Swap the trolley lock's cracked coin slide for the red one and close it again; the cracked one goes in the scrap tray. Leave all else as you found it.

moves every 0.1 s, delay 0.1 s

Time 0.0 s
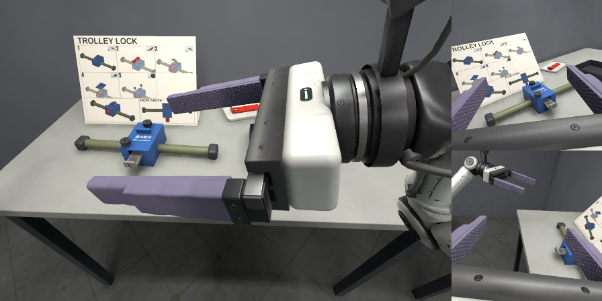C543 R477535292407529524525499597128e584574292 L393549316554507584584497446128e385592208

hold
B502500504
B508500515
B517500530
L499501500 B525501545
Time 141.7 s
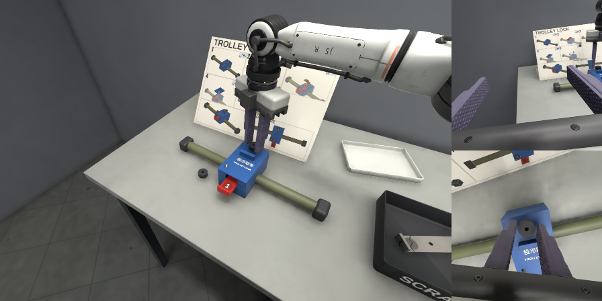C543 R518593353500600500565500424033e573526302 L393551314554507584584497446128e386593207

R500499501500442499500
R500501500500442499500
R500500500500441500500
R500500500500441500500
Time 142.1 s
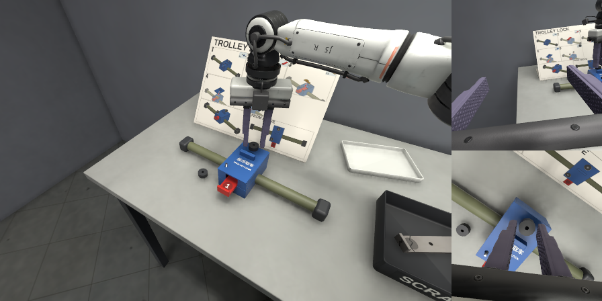C543 R518593353500600500600500501033e573527303 L393551314554507584584497446128e386593207

R500500500500442500500
R500500500500442500500
R501500500500442500500
R500500500500441500500
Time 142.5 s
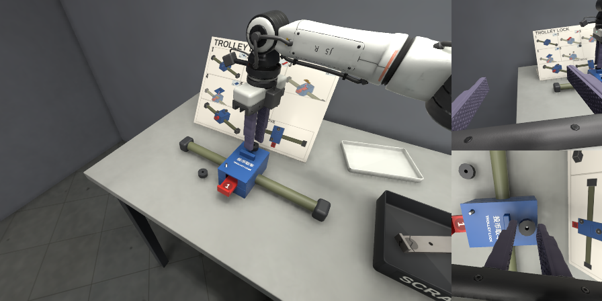C543 R518593353500600500563500578033e574528303 L393551314554507584584497446128e386593207

R500500500500441500500
R500500500500442500500
R500501500500442500500
R500500500500442499500
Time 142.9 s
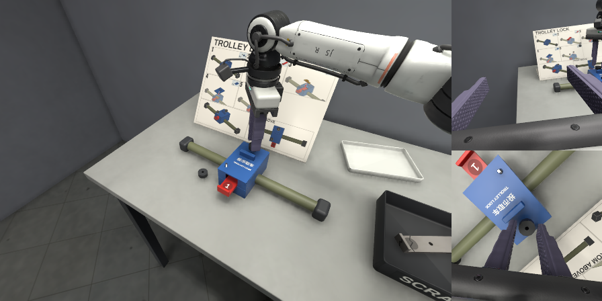C543 R518593353500600500480500598033e574530303 L393551314554507584584497446128e386593207

R500500500500441499500
R500500500500441500500
R500504500500442500500
R500510500500441500500
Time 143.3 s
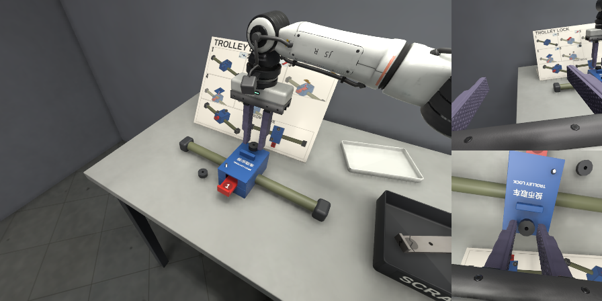C543 R518593353500600500411500546033e574531303 L393551314554507584584497446128e386593207

R500511500500454500490
R500506500500478500500
R500501500
hold
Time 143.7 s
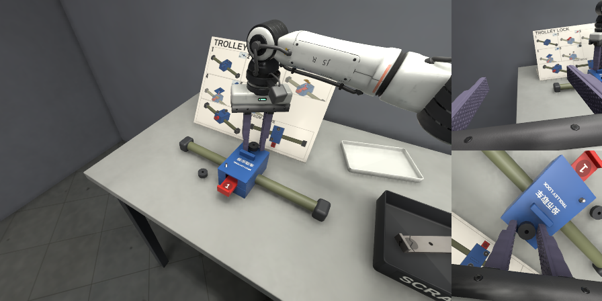C543 R518596353500600500400500495033e574533303 L393551314554507584584497446128e386593207

hold
hold
R500500500500513500495
R500500500500537500500e499494500
R500500500500553500500
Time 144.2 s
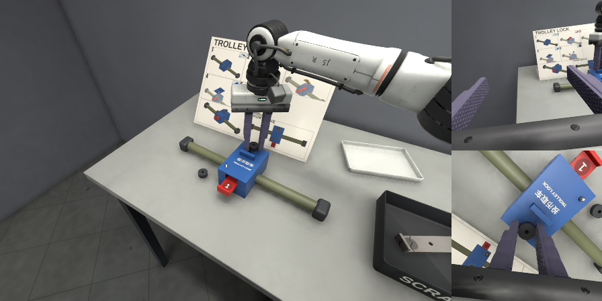C543 R518596353500600500400500503027e574533303 L393551314554507584584497446128e386593207

R500500500500558500500
R500500500500559500500
R500500500500558500500
R500500500500558500500
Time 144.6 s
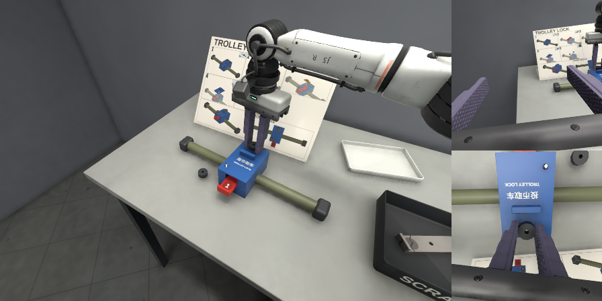C543 R518596353500600500435500576027e574531303 L393550314554507584584497446128e386593207

R500500500500559500500
R500500500500559500500
R500500500500559501500
R500500500500559501500
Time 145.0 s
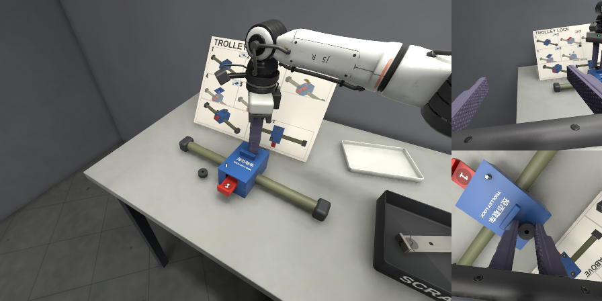C543 R518596353500600500518500598027e574530303 L393550314554507584584497446128e386593207

R500500500500558500500
R500500499500558500500
R500500499500559500500
R500500499500559500500
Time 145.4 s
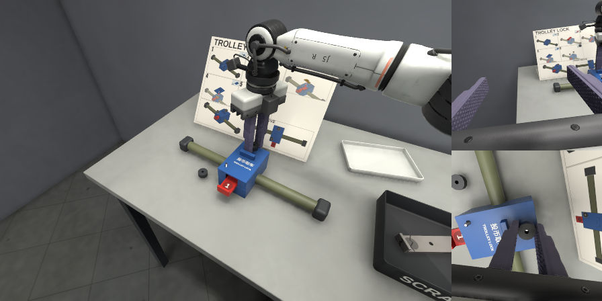C543 R518596353500600500587500549027e574530303 L393550314554507584584497446128e386593207

R500500499500559500500
R500500499500559500500
R500500499500558500500
R500500499500558500500e500494499
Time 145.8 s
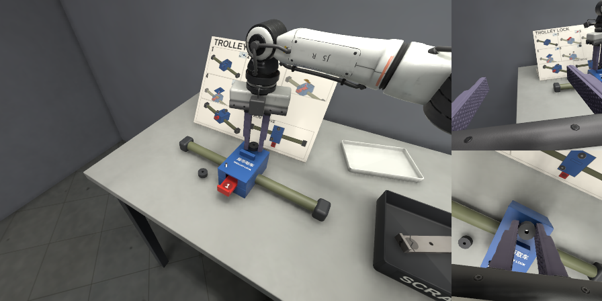C543 R518596353500600500593500463027e574529303 L393550314554507584584497446128e386593207

R500500499500559500500
R500500499500546500510
R500500499500522500507
hold
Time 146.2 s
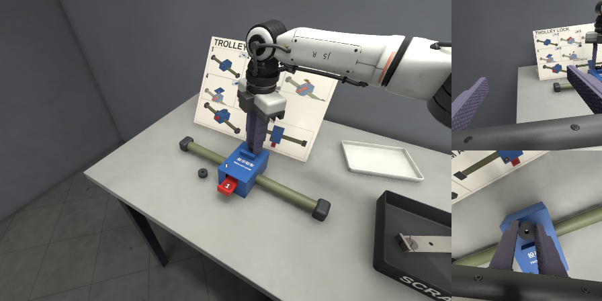C543 R518596353500600500538500407027e573527303 L393550314554507584584497446128e386593207

hold
hold
hold
hold
hold
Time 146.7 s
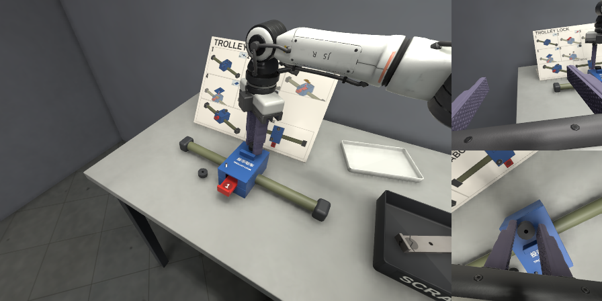C543 R518596353500600500533500406034e573527303 L393550314554507584584497446128e386593207

R500493501500475500500
R500487500500451500500
R499490500500442500500
R500497500500441500500
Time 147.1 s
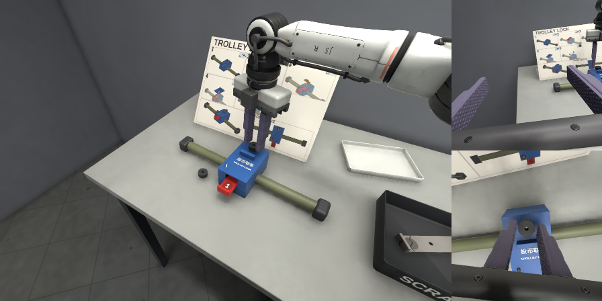C543 R518593353500600500572500431034e573527302 L393550314554507584584497446128e386593207

R500500500500441500500
R500500500500442500500
R500500500500442500500
R500500500500441500500
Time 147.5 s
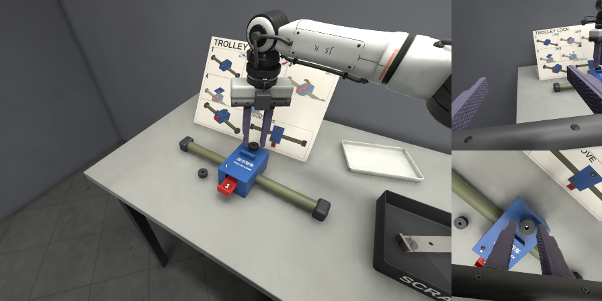C543 R518593353500600500599500512034e573528303 L393550314554507584584497446128e386593207

R500500500500441500500
R500500500500441500500
R500500500500441500500
R500500500500442500500
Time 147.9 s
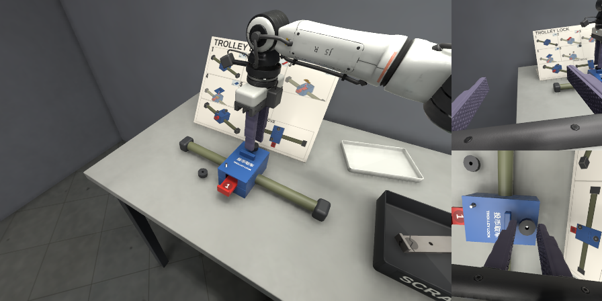C543 R518593353500600500553500585034e574529303 L393550314554507584584497446128e386593207

R500500500500442500500
R500500500500441500500
R500500500500441500500
R500500500500442500500
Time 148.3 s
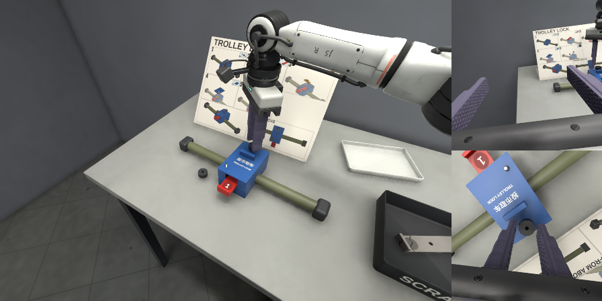C543 R518593353500600500468500595034e574530303 L393550314554507584584497446128e386593207

R500500500500442500500
R500501500500441500500
R500507500500441499500
R500513500500445499489
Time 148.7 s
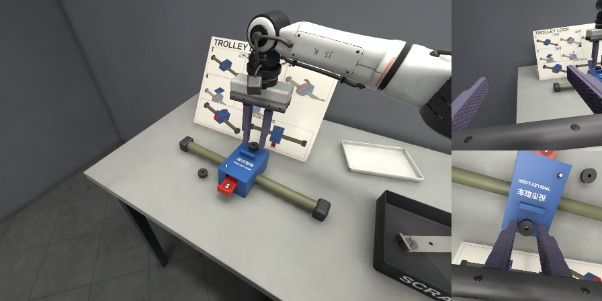C543 R518593353500600500406500535034e574531303 L393550314554507584584497446128e386593207

R500510500500466500500
R500503500500488500500
R500500500500498500500
hold
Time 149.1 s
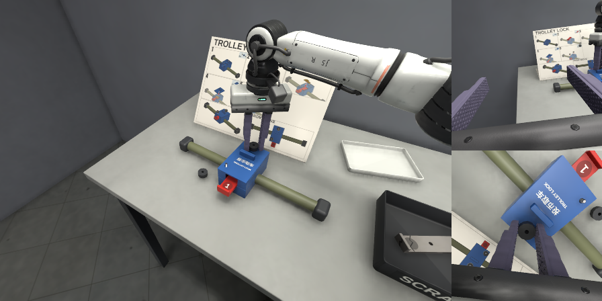C543 R518596353500600500400500494027e574533303 L393550314554507584584497446128e386593207

hold
R500500500500504500494
R500500500500525500500e501495499
R500500500500547500500
R500500500500556500500
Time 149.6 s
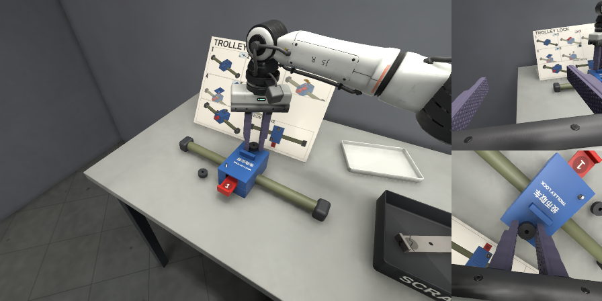C543 R518596353500600500401500510027e574533303 L393550314554507584584497446128e386593207

R500500500500558500500
R500500500500559500500
R500500500500559500500
R500500500500559500500
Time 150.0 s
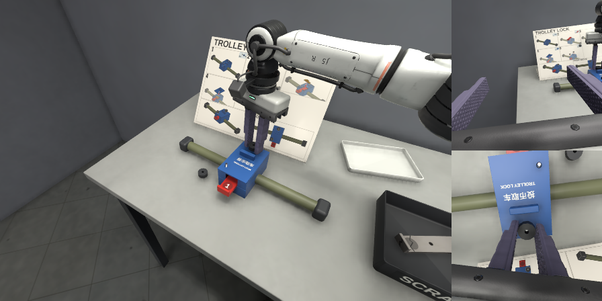C543 R518596353500600500443500582027e574532303 L393550314554507584584497446128e386593207

R500500500500559500500
R500500500500558500500
R500500500500558500500
R500500500500559500500
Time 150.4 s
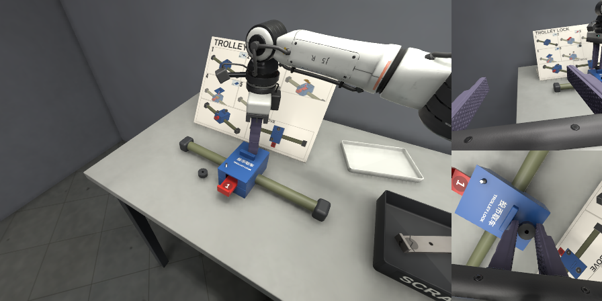C543 R518596353500600500527500596027e574531303 L393550314554507584584497446128e386593207

R500500499500559500500
R500500499500559500500
R500500499500558500500
R500500499500558500500
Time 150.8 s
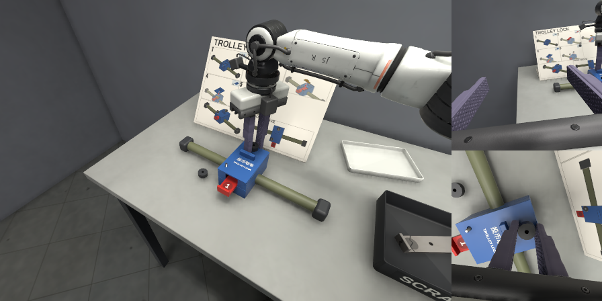C543 R518596353500600500592500539027e574531303 L393550314554507584584497446128e386593206

R500500499500559500500e501495499
R500500499500559500500
R500500499500558500500
R500500499500558500500
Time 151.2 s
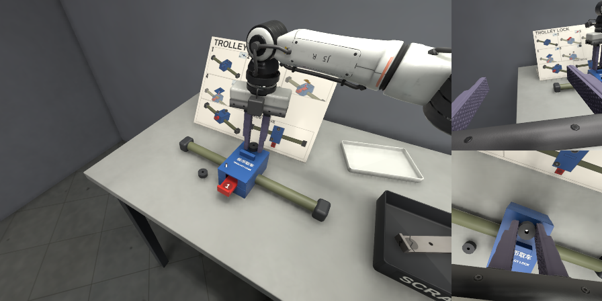C543 R518597353500600500589500454027e574529303 L393551314554507584584497446128e386593206

R500500499500555500510
R500500499500534500506
R500500499500512500500
hold
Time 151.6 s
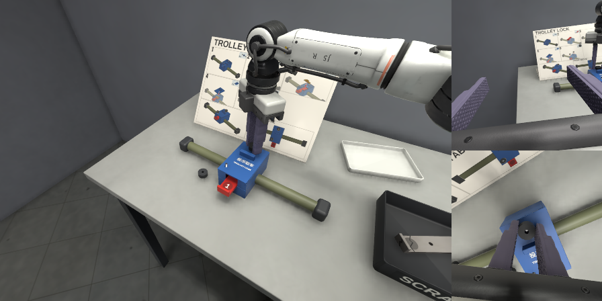C543 R518597353500600500536500407027e574529303 L393551314554507584584497446128e386593206

hold
R500500501
hold
hold
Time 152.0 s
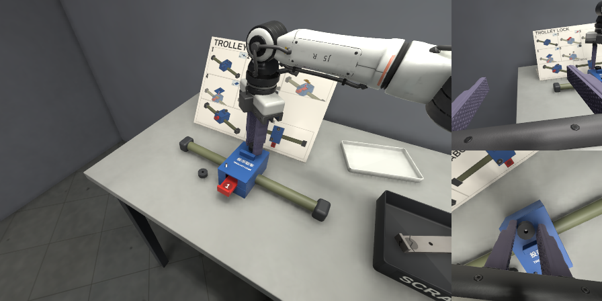C543 R518597353500600500534500406033e574529303 L393551314554507584584497446128e386593207

hold
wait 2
R500492500500476500500
R500486500500451500500
R500489500500442500500
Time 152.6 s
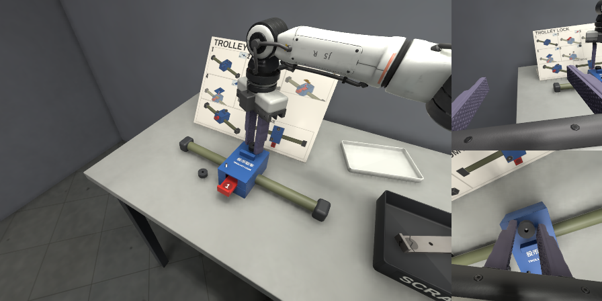C543 R518594353500600500556500417033e574528303 L393551314554507584584497446128e386593206

R499497500500442500500
R500500500500443500500
R500500500500443500500
R500500500500442500500
